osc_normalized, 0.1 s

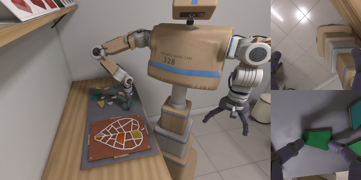R 141 -330 37, 0 0 -100, -88 -47 0, 43, tips 0 -30 146, 0 30 147. L 324 261 284, 0 0 -100, 0 -100 0, 126, tips 0 75 146, 0 -74 147. Base. Camera 868 157 753, -72 -42 -55, -49 87 -3

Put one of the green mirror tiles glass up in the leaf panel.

[0.000, 0.000, 0.000, 0.000, 0.000, 0.000, 0.40, 0.000, 0.010, 0.000, 0.000, 0.013, 0.000, 0.000, 0.000, 0.000, 0.000, 0.000, 0.000, -1.00, 0.000, 0.000, 0.000, 0.000, 0.000, 0.000, 0.000, 0.000, 0.000]
